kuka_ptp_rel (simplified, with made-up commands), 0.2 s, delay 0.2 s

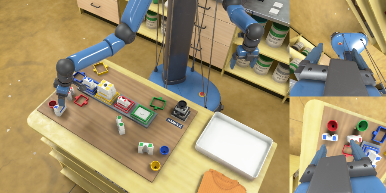R joints 64 28 69 -13 -89 47, 281 -734 104, -13 -23 -96, -93 37 4, 79. L joints -10 -15 124 0 -109 -1, 330 172 107, 0 0 -100, -19 -98 0, 94. Torso joints 668. Base. Camera 1173 -580 1188, -58 16 -80, 27 96 0

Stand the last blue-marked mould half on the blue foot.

R: PTP_REL {A1 -0.67, A2 2.88, A3 -6.02, A4 -1.68, A5 2.28, A6 6.68}
